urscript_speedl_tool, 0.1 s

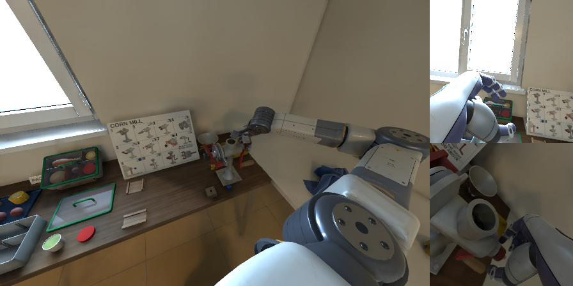R 144 428 537, 19 98 9, -39 -1 92, 27, tips 15 17 124, 15 75 125, 6 44 74, -10 40 66, -21 39 60. L -453 284 41, 22 47 86, 67 57 -48, 48, tips 15 -15 124, 24 -78 125, 6 -79 126, -10 -40 66, -21 -39 59. Head -40 38. Camera 624, 0 61 79, 100 0 0

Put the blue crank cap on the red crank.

speedl(in_tool([0.002, -0.014, -0.072, 0.00, 0.00, 0.00]), a=5) # right
rq_move(194) # right
set_thumb([0.000, -0.034, 0.000]) # right
set_index([0.000, 0.042, 0.000]) # right
set_middle([0.000, 0.000, 0.000]) # right
set_ring([0.000, 0.000, 0.000]) # right
set_little([0.000, 0.000, 0.000]) # right
speedl(in_tool([0.000, 0.000, 0.000, 0.00, 0.00, 0.00]), a=5) # left
rq_move(127) # left
set_thumb([0.000, 0.000, 0.000]) # left
set_index([0.000, 0.000, 0.000]) # left
set_middle([0.000, 0.000, 0.000]) # left
set_ring([0.000, 0.000, 0.000]) # left
set_little([0.000, 0.000, 0.000]) # left
set_head([0.00, 0.00])
